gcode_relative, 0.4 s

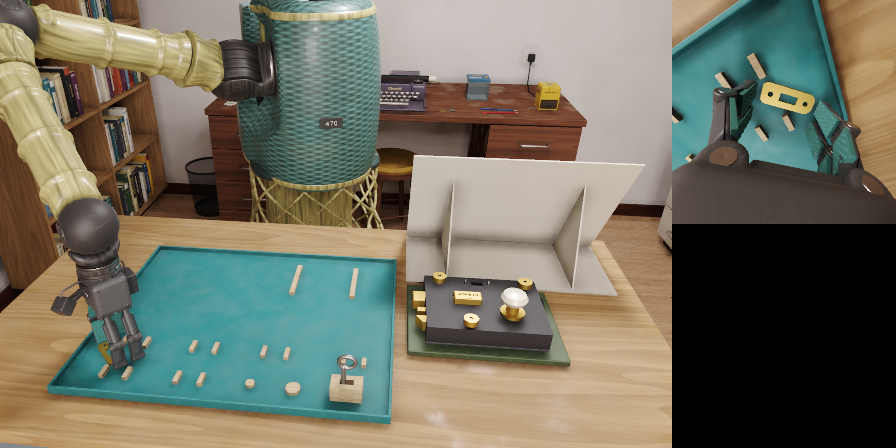R 702 -500 21, -1 0 -100, -89 -45 1, 75. Base. Camera 1492 -305 641, -85 21 -48, 24 97 0

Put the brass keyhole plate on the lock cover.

G91 G1 X0.0 Y-0.9 Z-1.0 A0.0 B0.0 C0.0 S46.7
